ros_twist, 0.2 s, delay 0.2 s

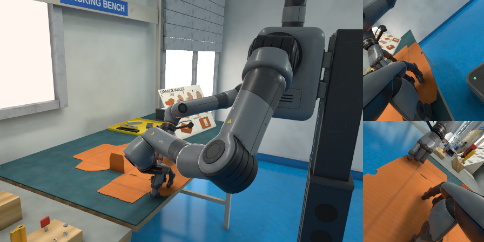R 497 -55 836, 0 1 -100, 8 100 1, 64, tips 17 -9 122, 28 99 125, 6 44 75, -13 40 67. L 393 152 822, 0 -11 -99, 0 99 -11, 28, tips 18 -15 108, 27 -76 109, 6 -44 75, -13 -40 67. Base. Camera -15 931 1299, 39 -89 -24, -91 -41 4

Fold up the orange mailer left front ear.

right_twist: {linear: {x: 0.000, y: 0.000, z: 0.000}, angular: {x: 0.00, y: 0.00, z: 0.00}}
right_gripper: {position: 0.049}
right_thumb: {thumb_x: 0.000, thumb_y: 0.000, thumb_z: 0.000}
right_index: {index_x: 0.000, index_y: 0.000, index_z: 0.000}
right_middle: {middle_x: 0.000, middle_y: 0.000, middle_z: 0.000}
right_ring: {ring_x: 0.000, ring_y: 0.000, ring_z: 0.000}
left_twist: {linear: {x: 0.001, y: 0.004, z: 0.036}, angular: {x: -0.60, y: 0.01, z: 0.02}}
left_gripper: {position: 0.025}
left_thumb: {thumb_x: -0.002, thumb_y: -0.006, thumb_z: -0.003}
left_index: {index_x: 0.000, index_y: 0.000, index_z: 0.000}
left_middle: {middle_x: 0.000, middle_y: 0.000, middle_z: 0.000}
left_ring: {ring_x: 0.000, ring_y: 0.000, ring_z: 0.000}
cmd_vel: {linear: {x: 0.000, y: 0.000}, angular: {z: 0.00}}
